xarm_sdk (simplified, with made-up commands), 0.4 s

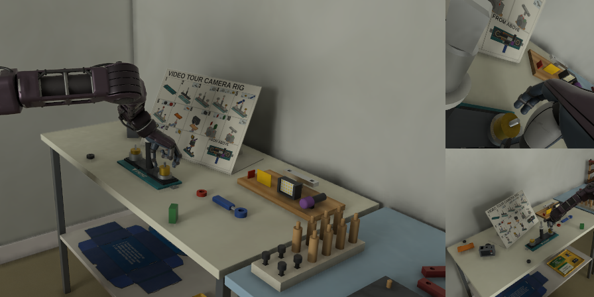R 566 -251 64, 0 0 -100, 71 -70 0, 44, tips 12 11 105, 20 68 106, 5 68 105, -8 33 53, -18 32 49. Base. Camera -463 -1249 636, 75 57 -34, 61 -79 3
arm.set_servo_cartesian([565.9, -251.5, 63.8, -180.0, 0.4, 45.5])
arm.set_gripper_position(467)
arm.move_thumb(12.1, 10.8, 104.6)
arm.move_index(20.2, 67.8, 105.6)
arm.move_middle(5.0, 67.7, 105.4)
arm.move_ring(-8.0, 32.8, 53.2)
arm.move_little(-18.0, 32.5, 48.7)
base.move(0.0, 0.0, 0.0)

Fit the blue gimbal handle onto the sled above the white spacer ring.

arm.set_servo_cartesian([561.3, -319.2, 80.1, -179.9, 0.4, 46.0])
arm.set_gripper_position(468)
arm.move_thumb(12.1, 10.9, 104.6)
arm.move_index(20.2, 68.3, 105.6)
arm.move_middle(4.9, 68.1, 105.4)
arm.move_ring(-8.0, 33.0, 54.8)
arm.move_little(-17.9, 32.5, 49.9)
base.move(0.2, 0.2, 0.0)
